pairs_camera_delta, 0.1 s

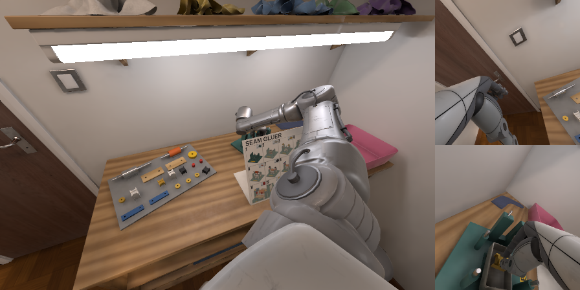R 244 -38 942, 5 74 67, 94 -27 22, 0, tips 17 41 134, 17 61 135, 7 47 80, -11 43 72. L -510 13 311, 0 75 66, 70 47 -54, 104, tips 9 10 133, 25 -112 135, 6 -113 135, -11 -113 131. Base. Head -44 41. Camera 654, 0 -75 -66

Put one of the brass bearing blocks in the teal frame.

R: position x=+1 y=+0 z=-1 rotation rx=+0.4 ry=-0.8 rz=-0.7 thumb thumb_x=+0 thumb_y=+0 thumb_z=+0 index index_x=+0 index_y=+0 index_z=+0 middle middle_x=+0 middle_y=+0 middle_z=+0 ring ring_x=+0 ring_y=+0 ring_z=+0 | L: rotation rx=+0.0 ry=+0.0 rz=+0.0 | base forward=+0 left=+0 turn_left=+0.0
